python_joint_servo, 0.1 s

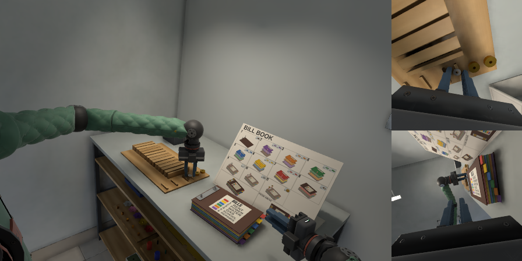R joints 73 66 -89 110 -2 34 -16, 731 -202 137, 20 98 -7, 0 -7 -100, 14. L joints 73 46 -77 98 -101 90 103, 814 232 28, 1 -4 -100, 79 -61 3, 25. Torso joints 568. Base. Camera 139 -436 605, 67 65 -36, 72 -68 10
right.servo_j([1.276, 1.157, -1.559, 1.922, -0.029, 0.594, -0.275])
right.gripper.move(0.014)
left.servo_j([1.280, 0.798, -1.346, 1.710, -1.757, 1.573, 1.802])
left.gripper.move(0.025)
torso.move(0.568)
base.move(0.000, 0.000, 0.000)

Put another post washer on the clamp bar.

left.servo_j([1.278, 0.798, -1.347, 1.711, -1.758, 1.569, 1.802])
left.gripper.move(0.000)
